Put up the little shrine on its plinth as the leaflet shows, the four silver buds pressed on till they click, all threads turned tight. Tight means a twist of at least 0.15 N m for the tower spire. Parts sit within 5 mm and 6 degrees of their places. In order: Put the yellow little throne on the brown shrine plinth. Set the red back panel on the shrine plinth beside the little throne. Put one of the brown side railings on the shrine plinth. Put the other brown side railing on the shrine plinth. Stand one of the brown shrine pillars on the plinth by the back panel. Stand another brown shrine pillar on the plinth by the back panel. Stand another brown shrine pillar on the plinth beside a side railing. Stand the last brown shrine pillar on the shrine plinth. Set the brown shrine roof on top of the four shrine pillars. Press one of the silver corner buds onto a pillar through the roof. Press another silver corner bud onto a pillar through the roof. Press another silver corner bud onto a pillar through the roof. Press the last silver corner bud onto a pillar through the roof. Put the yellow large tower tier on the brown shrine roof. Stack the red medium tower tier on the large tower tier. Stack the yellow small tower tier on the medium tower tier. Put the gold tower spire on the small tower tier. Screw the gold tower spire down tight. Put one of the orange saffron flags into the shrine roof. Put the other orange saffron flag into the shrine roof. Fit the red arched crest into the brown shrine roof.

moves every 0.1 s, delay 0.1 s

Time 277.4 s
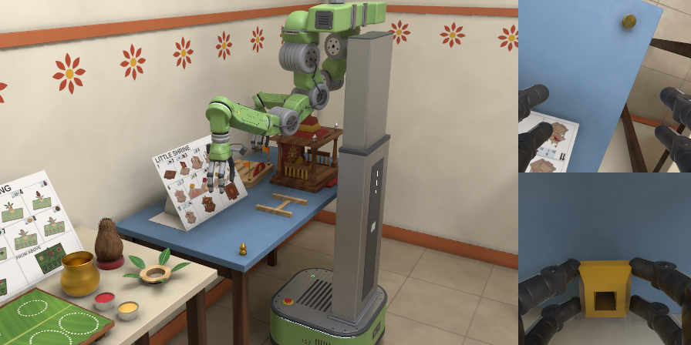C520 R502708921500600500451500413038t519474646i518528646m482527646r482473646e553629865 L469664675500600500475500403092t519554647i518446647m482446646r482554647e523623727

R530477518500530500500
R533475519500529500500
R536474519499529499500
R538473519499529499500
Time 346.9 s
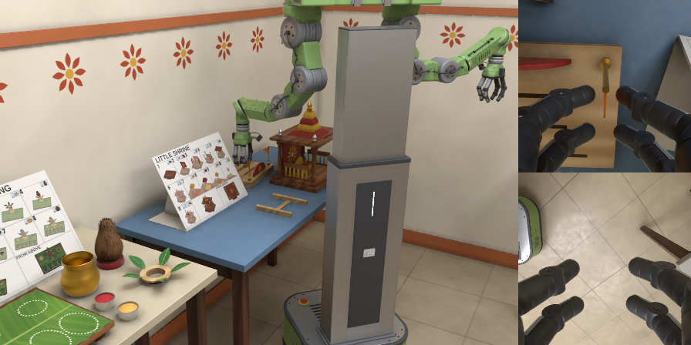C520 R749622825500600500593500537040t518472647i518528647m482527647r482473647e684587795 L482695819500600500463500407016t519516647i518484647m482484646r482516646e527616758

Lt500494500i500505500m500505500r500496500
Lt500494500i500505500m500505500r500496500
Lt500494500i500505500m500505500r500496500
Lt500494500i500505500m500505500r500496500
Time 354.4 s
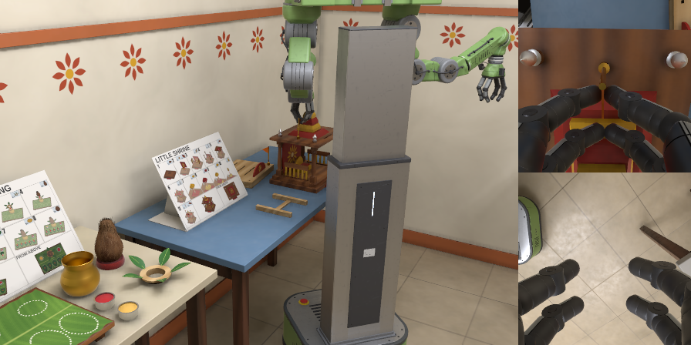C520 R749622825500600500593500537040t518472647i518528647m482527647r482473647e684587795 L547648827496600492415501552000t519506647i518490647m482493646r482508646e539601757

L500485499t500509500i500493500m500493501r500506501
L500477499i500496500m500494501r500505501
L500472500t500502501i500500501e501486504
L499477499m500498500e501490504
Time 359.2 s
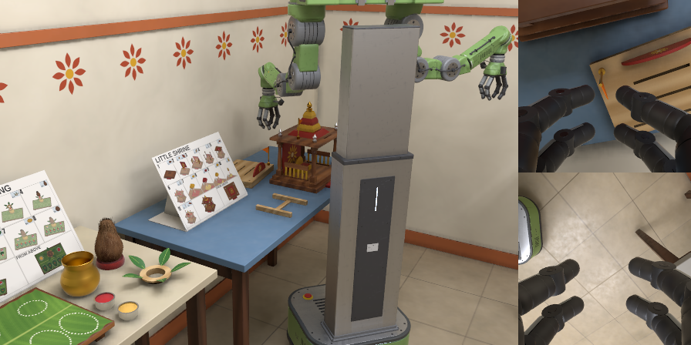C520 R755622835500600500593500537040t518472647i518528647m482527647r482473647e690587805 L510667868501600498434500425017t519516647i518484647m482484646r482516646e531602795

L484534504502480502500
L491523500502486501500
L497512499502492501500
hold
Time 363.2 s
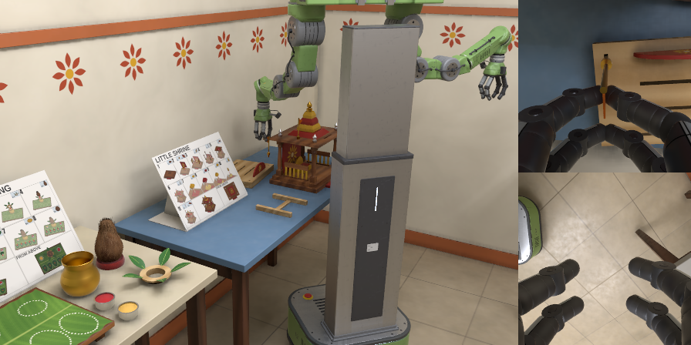C520 R755622835500600500593500537040t518472647i518528647m482527647r482473647e690587805 L505680872499600503451502413000t519505646i518494647m482496645r482506645e528605799

L518443499504525500500
L525443500503525500500
L531447501503524499500
L535449501503524498500e510489499
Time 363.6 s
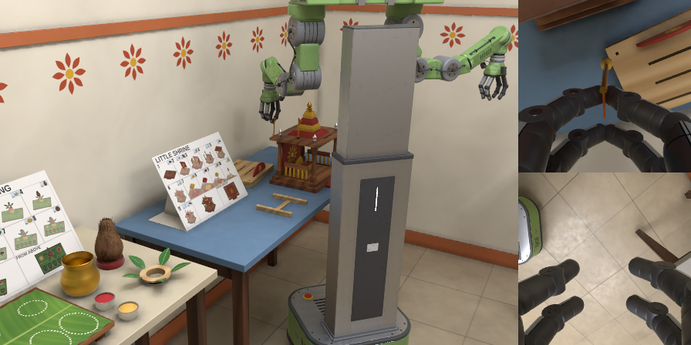C520 R755622835500600500593500537040t518472647i518528647m482527647r482473647e690587805 L514655873500600510422506437000t519505646i518494647m482496645r482506645e532602792

L540452501503524498500
L545455500503524498500
L549461498503525498500
L552467497503526497500
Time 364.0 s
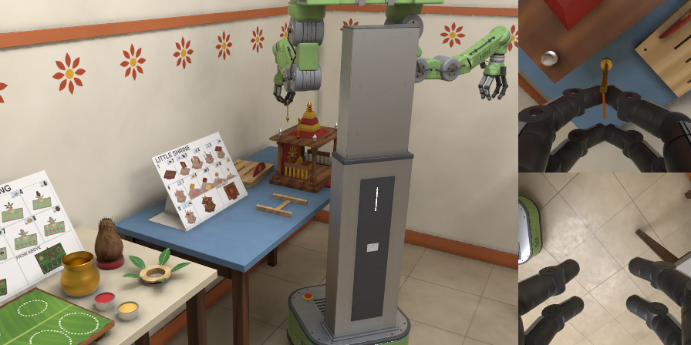C520 R755622835500600500593500537040t518472647i518528647m482527647r482473647e689587805 L532635874506599514405510469000t519505646i518494647m482496645r482506645e537597791

L554476495503528496500
L554487493502530495500
L548501492502531495500
L538513491503531495500
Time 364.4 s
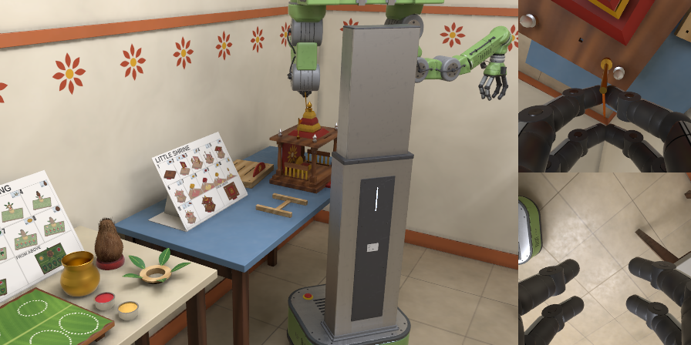C520 R755622835500600500593500537040t518472647i518528647m482527647r482473647e689587805 L556627872517598514402515512000t519505646i518494647m482496645r482506645e543593791

L525522491502529495500
L513526493501524495500
L506525496501515496500
L501520498501507498500
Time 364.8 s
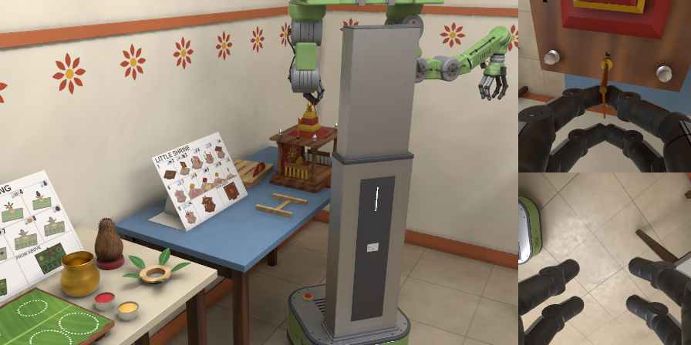C520 R755622835500600500593500537040t518472647i518528647m482527647r482473647e689587805 L566637869527596508415521548000t519505646i518494647m482496645r482506645e545598790

L499512499
hold
L500499498
hold
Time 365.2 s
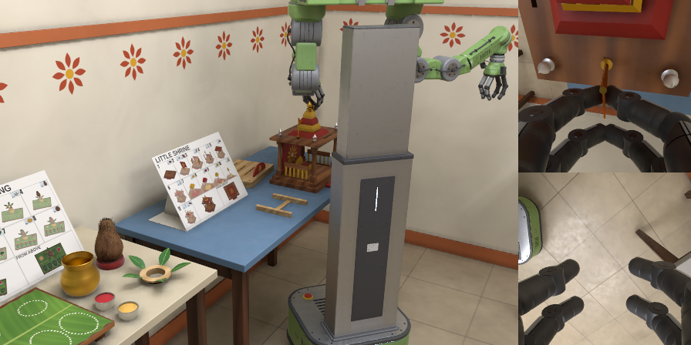C520 R755622835500600500593500537040t518472647i518528647m482527647r482473647e689587805 L566641869529596507417521552000t519505646i518494647m482496645r482506645e545601790

L499500499
L499504500499502498500
L499507500499503497500
L499506500499502498500
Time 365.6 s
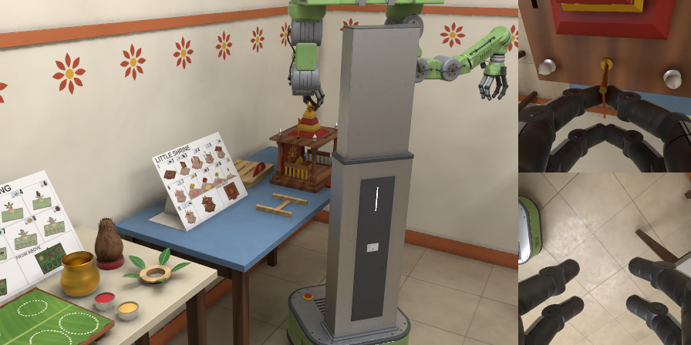C520 R755622835500600500593500537040t518472647i518528647m482527647r482473647e689587805 L566643869531595506418523553000t519505646i518494647m482496645r482506645e544601790

L498503499
L497501498
L498501498500500501500
L504501499499500506500
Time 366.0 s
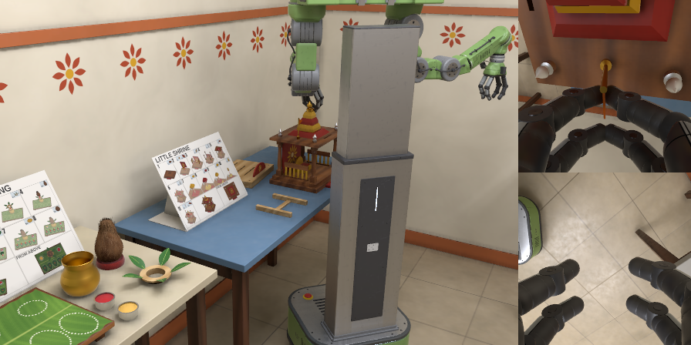C520 R755622835500600500593500537040t518472647i518528647m482527647r482473647e689587805 L566644870532595505419524554000t519505646i518494647m482496645r482506645e544601791

L510501501497500512500
L514501502497500515500
L514501503497500514500
L512502502497500512500
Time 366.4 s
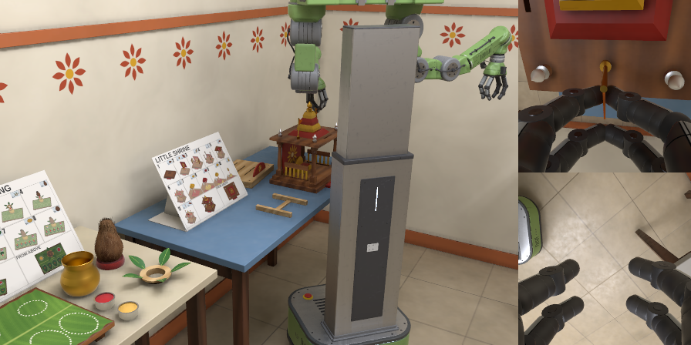C520 R755622835500600500593500537040t518472647i518528647m482527647r482473647e689587805 L570645870515599501416512553000t519505646i518494647m482496645r482506645e548599794

L509502501498500510500
L505501499
hold
L499499498500500500500
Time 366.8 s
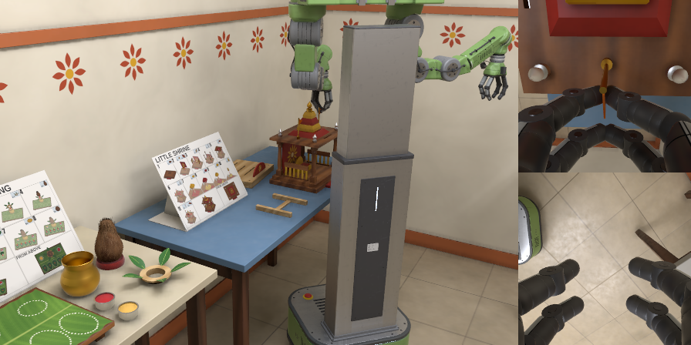C520 R755623835500600500593500537040t518472647i518528647m482527647r482473647e689587805 L573646871503600498415504553000t519505646i518494647m482496645r482506645e553597798

hold
hold
L499502499t499480489i501531481m500527483r500473484
L499504499t500493497i500512495m500510495r500490496
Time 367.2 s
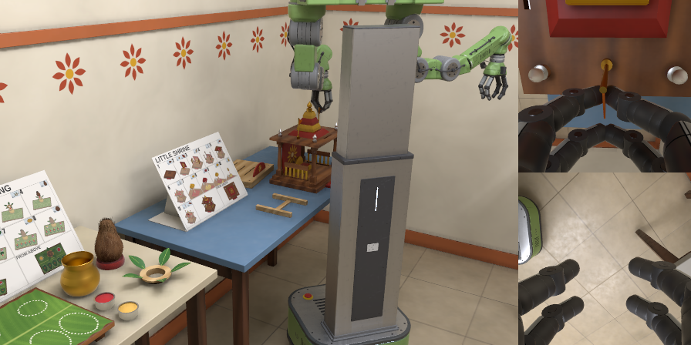C520 R755622835500600500593500537040t518472647i518528647m482527647r482473647e689587805 L573646871503600497415504553000t519505646i518494647m482496645r482506645e553597799

Lt500501500i500499500m500499500r500501500
Lt500501500i500499500m500499500
Lt500501499i500498499m500499499r500501499
L499498498t500502499m500499499r500502499
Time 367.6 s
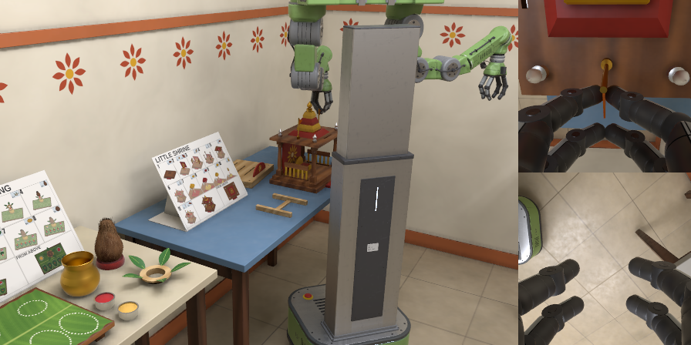C520 R755622835500600500593500537040t518472647i518528647m482527647r482473647e689587805 L573647871503600497415504553000t519507647i518492647m482494646r482508646e553597798

L499490499t500505500i500494500m500494500r500505500e501498501
L500481499t500507500i500493500m500492501r500506501e501494504
L499475499
L499474499t500503500i500497500r500503501
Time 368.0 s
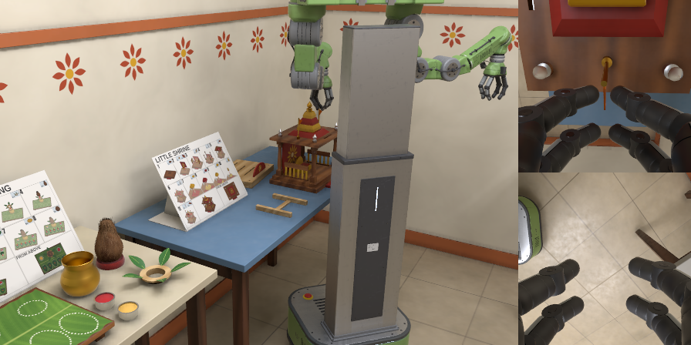C520 R755622835500600500593500537040t518472647i518528647m482527647r482473647e689587805 L573642871503600498415504553011t519513646i518486647m482488646r482513646e553596799

L499483499m500498500
hold
hold
Lr500501500
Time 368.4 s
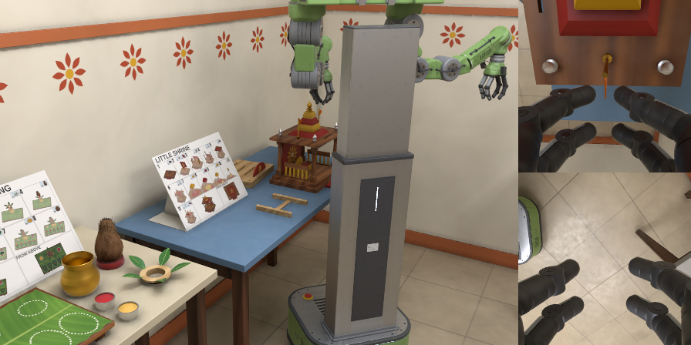C520 R755622835500600500593500537040t518472647i518528647m482527647r482473647e689587805 L573636871503600498415504553014t519515646i518485647m482485646r482514646e554592800

hold
hold
L491494499t500503500i500497500m500497500r500503500
L480490499
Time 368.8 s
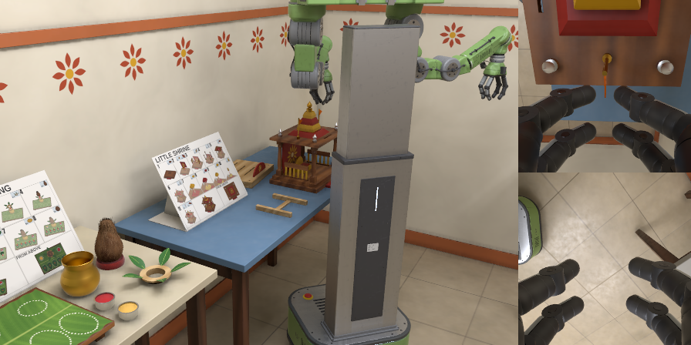C520 R755622835500600500593500537040t518472647i518528647m482527647r482473647e689587805 L573636871503600497415504553014t519515646i518485647m482485646r482515646e554592800

L465498497i500498500
L451510495
L445518493500498500500
L445522490
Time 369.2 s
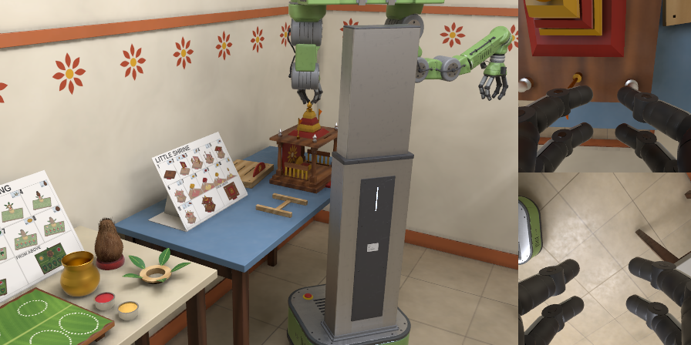C520 R755622835500600500593500537040t518472647i518528647m482527647r482473647e689587805 L556637870504600498415504553020t519518646i518482647m482482646r482518646e548593798

L447526487501498501500
L449528486501498501500
L450530484500498501500
L451531483500498502500
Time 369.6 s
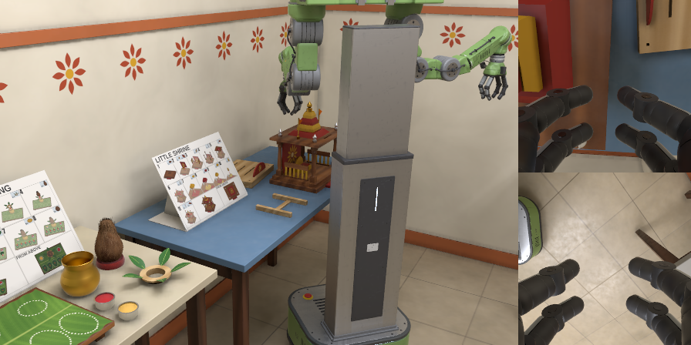C520 R755622835500600500593500537040t518472647i518528647m482527647r482473647e689587805 L533649865504600498413504550020t519518646i518482647m482482646r482518646e540601792

L452533481500497502500
L454534479501497501500
L457536477501498501500
L460538476501498501500
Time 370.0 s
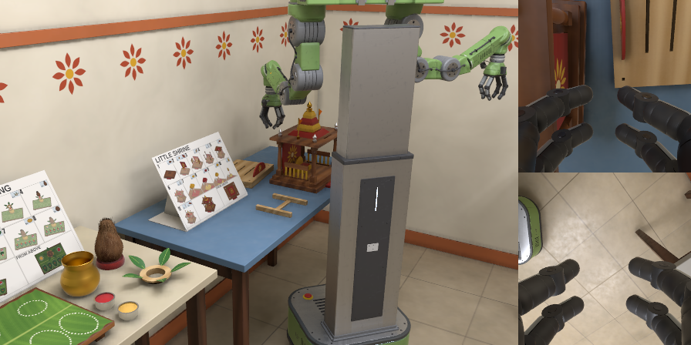C520 R755622835500600500593500537040t518472647i518528647m482527647r482473647e689587805 L513664857503600498411503546020t519518646i518482647m482482646r482518646e534609785

L465540474501497501500
L470543472501497502500
L479544472501497502500
L488543472501496502500
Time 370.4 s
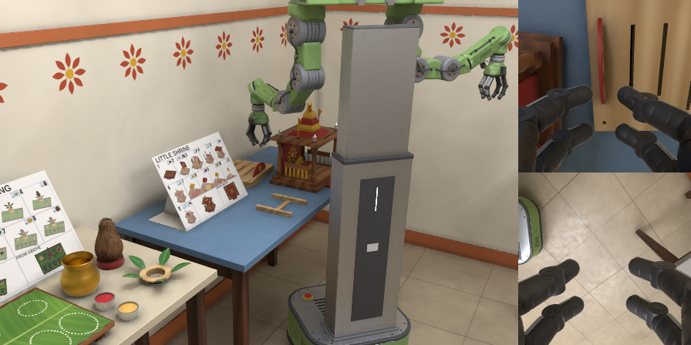C520 R755622835500600500593500537040t518472647i518528647m482527647r482473647e690587805 L499682845502600499410502543020t519518646i518482647m482482646r482518646e531616778

Re500499500 L497535478501496502500e507515483
L503526486501497502500
L504513493
L502503498500499500500
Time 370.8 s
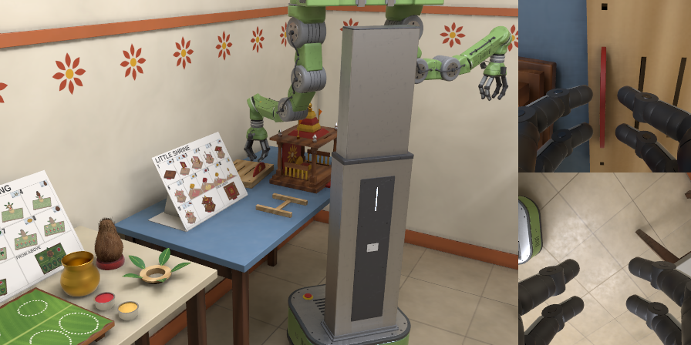C520 R755622835500600500593500537040t518472647i518528647m482527647r482473647e689587805 L498696837500600500408500539020t519518646i518482647m482482646r482518646e534622771

hold
L499500499
L499502499
L500510499
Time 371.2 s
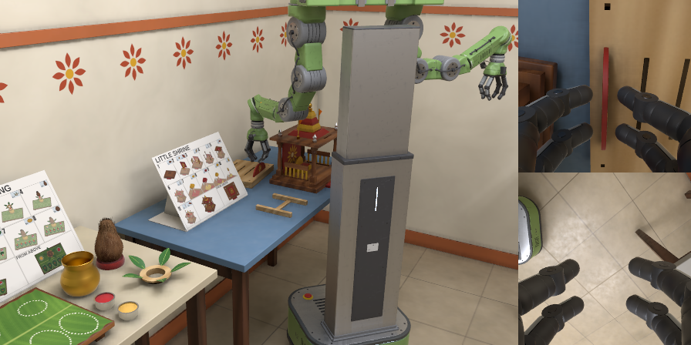C520 R755622835500600500593500537040t518472647i518528647m482527647r482473647e689587805 L498696837500600500407501538020t519518646i518482647m482482646r482518646e534622771

L500518500501500501500
L499522500
L499522500
L500518499
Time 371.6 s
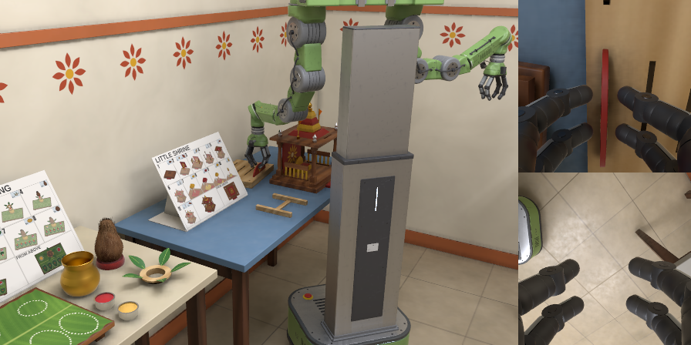C520 R755622835500600500593500537040t518472647i518528647m482527647r482473647e689587805 L498704838500600500407500538020t519518646i518482647m482482646r482518646e533623771

L500512499
L499506499
hold
hold
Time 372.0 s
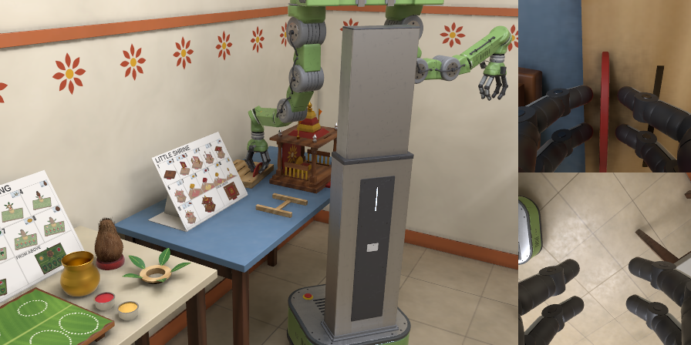C520 R755622835500600500593500537040t518472647i518528647m482527647r482473647e689587805 L498709838500600500407500538020t519518646i518482647m482482646r482518646e533623773

hold
Lt500496500i500505500m500505500r500495500
hold
Lt500496500i500505500
Lt500496500i500505500m500505500r500495500
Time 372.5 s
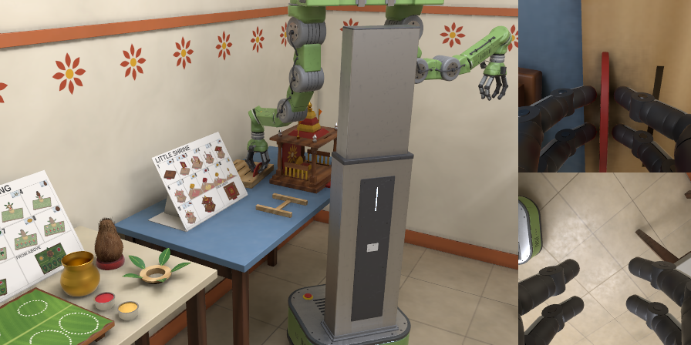C520 R755622835500600500593500537040t518472647i518528647m482527647r482473647e689587805 L498709838499600500407499538012t519514646i518486647m482486647r482514646e533623773

Lt500496500i500505500m500505500r500495500
Lt500496500i500505500m500505500r500495500
L500500499t500496500i500506500m500505500r500495500
Lt499500500i500502499m500501499r500499499
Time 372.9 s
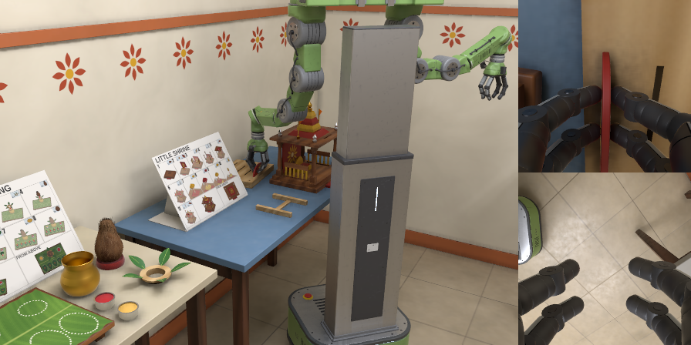C520 R755622835500600500593500537040t518472647i518528647m482527647r482473647e689587805 L498709838499600500407499538004t519510646i518490647m482490647r482510647e533623773

Lt500491495i500516492m500516492r500485492
Lt500481489i500529481m500529482r500471482
Lt500474484i500537474m500537475r500463475
Li500536475
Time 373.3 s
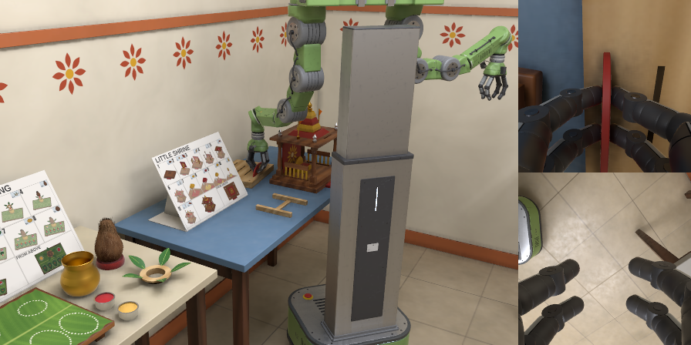C520 R755622835500600500593500537040t518472647i518528647m482527647r482473647e689587805 L498709838499600500407499538000t519509645i518493646m482492646r482508646e533624773

L499495499t500476486m500535476
L499487499
L499480499500500499500
L499476500
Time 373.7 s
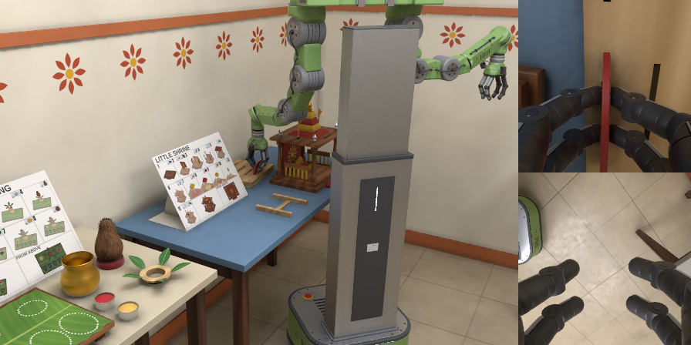C520 R755622835500600500593500537040t518472647i518528647m482527647r482473647e689587805 L498705838500600500407499538000t518508645i518493646m482493645r482508645e533623772

L501470503
L503459508
L506451516
L511448525
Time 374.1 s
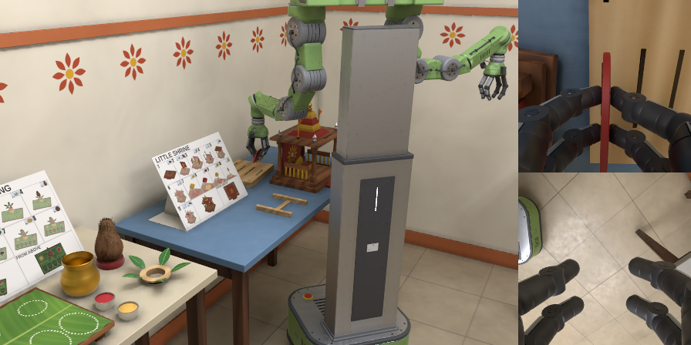C520 R755622835500600500593500537040t518472647i518528647m482527647r482473647e689587805 L499690841500600501407500538000t518508645i518493646m482493645r482508645e534621771

L516449530
L522452533
L527455534
L531456533
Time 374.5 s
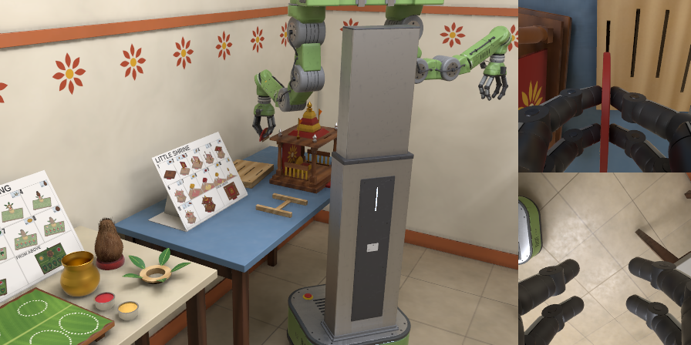C520 R755622835500600500593500537040t518472647i518528647m482527647r482473647e689587805 L507669854500600500407499538000t518508645i518493646m482493645r482508645e533614780

L535458530500500500500
Re500499500 L539460527e510481525
L542461523502502501500
L545462519503503503500
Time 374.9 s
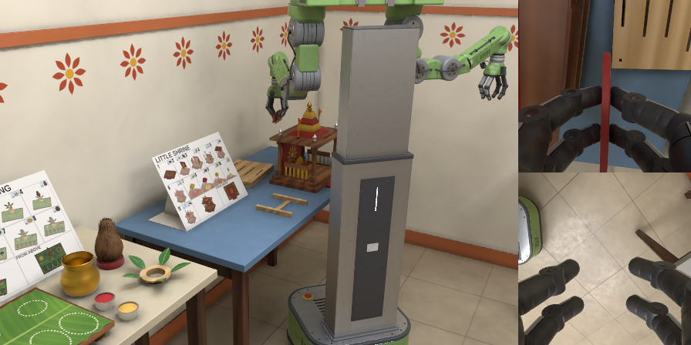C520 R755622835500600500593500537040t518472647i518528647m482527647r482473647e689587805 L523651868499600501408498538000t518508645i518493646m482493645r482508645e536605791

L548464513504503504500
L551465508504503504500
L553468500504503504500
L554472492505503504500
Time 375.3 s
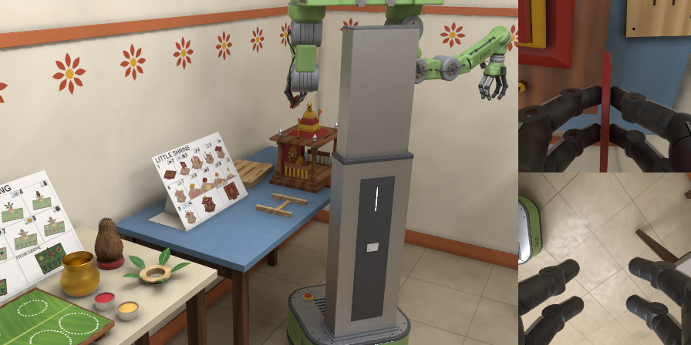C520 R755622835500600500593500537040t518472647i518528647m482527647r482473647e689587805 L545635874492599507410490542000t518508645i518493646m482493645r482508645e544598796

L553477481505503504500
L551483470505504505500
L544492460506504505500e512498466
L536502451506504505500e504504457
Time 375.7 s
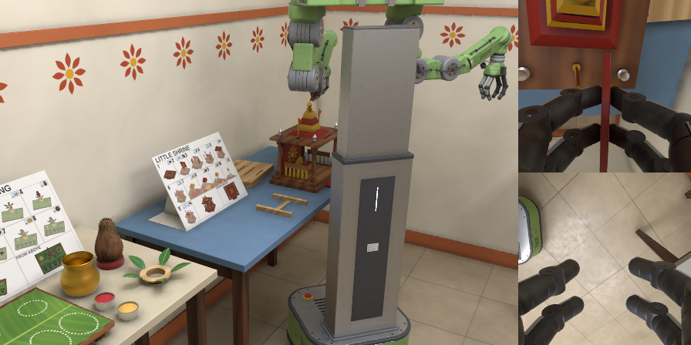C520 R755623835500600500593500537040t518472647i518528647m482527647r482473647e689587805 L568626865484597516414479546000t518508645i518493646m482493645r482508645e554595789

L525512445504503504500
L515522442502502502500
L506530445501501501500
L499537449
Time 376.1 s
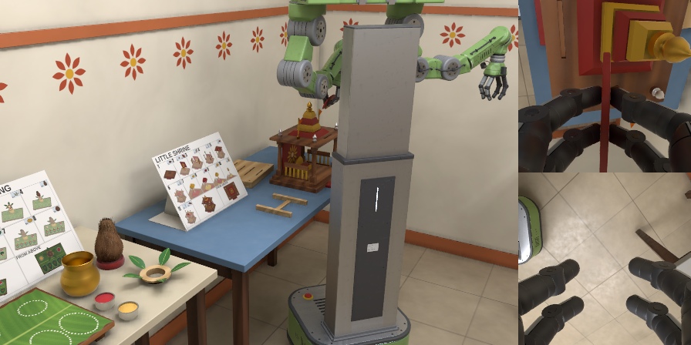C520 R755622835500600500593500537040t518472647i518528647m482527647r482473647e689586805 L578632842480595523417471547000t518508645i518493646m482493645r482508645e552599769

L494541458
L492543468
L494539480
L497531491
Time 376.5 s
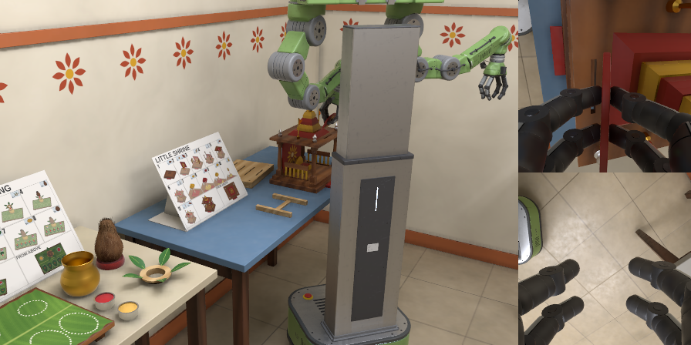C520 R755622835500600500593500537040t518472647i518528647m482527647r482473647e689586805 L577650825480595523417471547000t518508645i518493646m482493645r482508645e543606753

L499519498
L499508499
hold
hold
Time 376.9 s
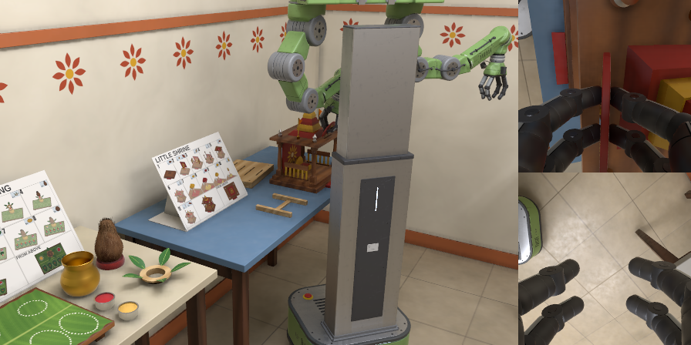C520 R755622835500600500593500537040t518472647i518528647m482527647r482473647e689586805 L577657824480595523417471547000t518508645i518493646m482493645r482508645e541608751

hold
hold
L499504500
L499507500500499500500
L498505500
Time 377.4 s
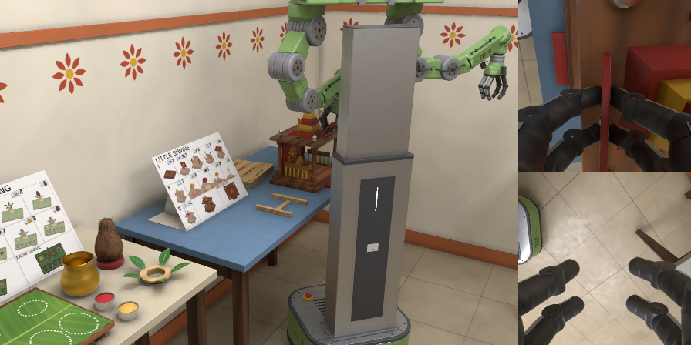C520 R755622835500600500593500537040t518472647i518528647m482527647r482473647e689587805 L576658824480595523417471547000t518508645i518493646m482493645r482508645e541609751

L497502501
L497501501
L497500500
hold
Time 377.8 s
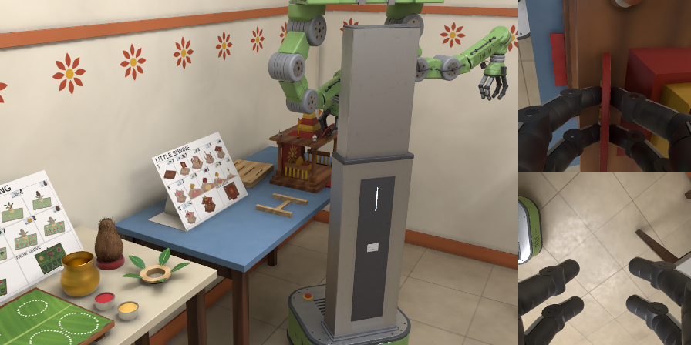C520 R755622835500600500593500537040t518472647i518528647m482527647r482473647e689586805 L576659825480595522416471547000t518508645i518493646m482493645r482508645e541609751

L499500499500500499500
L501501498498500497500
L501501498496500494500
L497501499494501491500
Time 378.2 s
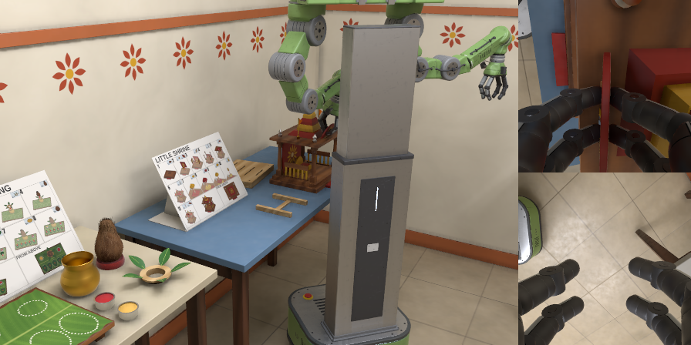C520 R755622835500600500593500537040t518472647i518528647m482527647r482473647e689586805 L576659825482596521416473547000t518508645i518493646m482493645r482508645e541609751

L493501500493501488500
L492500500493500488500
L494499501492500491500
L496500502492500495500
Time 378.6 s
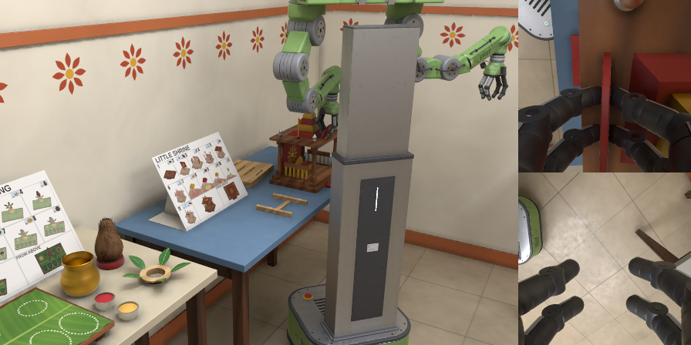C520 R755622835500600500593500537040t518472647i518528647m482527647r482473647e689586805 L574660825497599512413492549000t518508645i518493646m482492645r482508645e541609749

L498501502493500499500
L499502502495500501500
L500502502496500502500i499535476m499535476r499465477
hold
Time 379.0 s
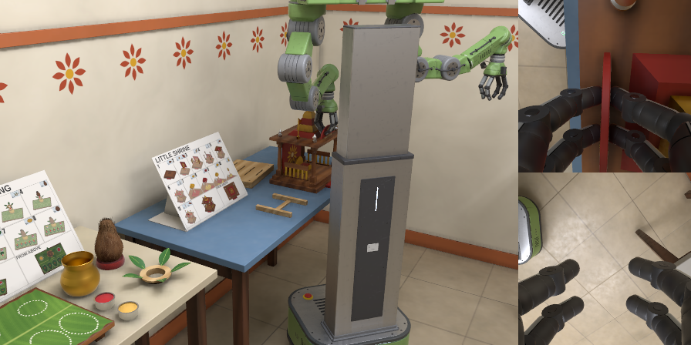C520 R755622835500600500593500537040t518472647i518528647m482527647r482473647e689587805 L574660826501600501413500550000t518508645i518493646m482492645r482508645e543607754

hold
hold
hold
L499502499500500500500t500481490i499528483m499528483r499473484
